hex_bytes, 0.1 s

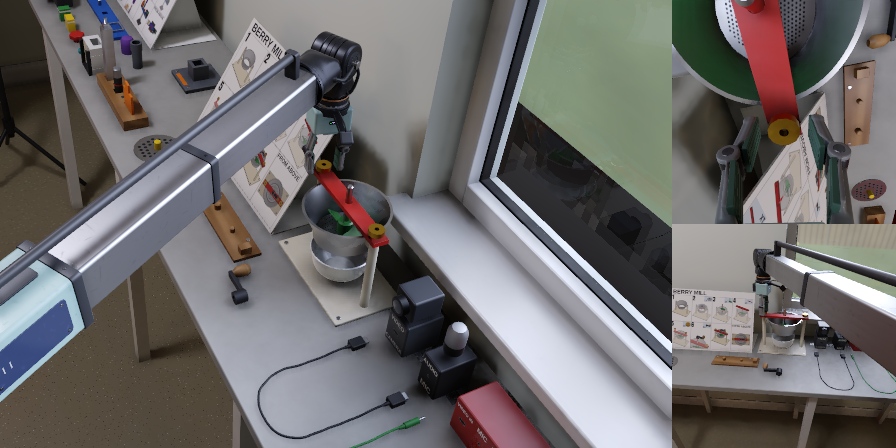R 61 886 1198, 0 100 0, -94 0 -33, 46. Camera 1089, 6 65 75, 100 -9 0

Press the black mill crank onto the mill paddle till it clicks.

8008007B2800800800848
